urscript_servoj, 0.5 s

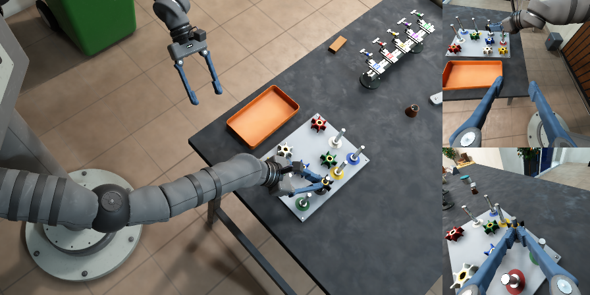R joints 70 7 -90 38 -164 31 59, 884 -83 864, 86 11 -50, 13 -99 0, 3. L joints 90 59 -108 112 -97 27 -16, 564 136 947, 40 -65 -64, -85 -53 1, 60. Camera 590 -486 1846, 2 45 -89, 100 3 4
servoj([1.2253, 0.1193, -1.5742, 0.6572, -2.8694, 0.5331, 1.0255]) # right
rq_move(250) # right
servoj([1.5707, 1.0292, -1.8859, 1.9635, -1.6869, 0.4730, -0.2727]) # left
rq_move(131) # left

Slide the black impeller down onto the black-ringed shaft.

servoj([1.2171, 0.1172, -1.5723, 0.6377, -2.8457, 0.4944, 1.0079]) # right
rq_move(255) # right
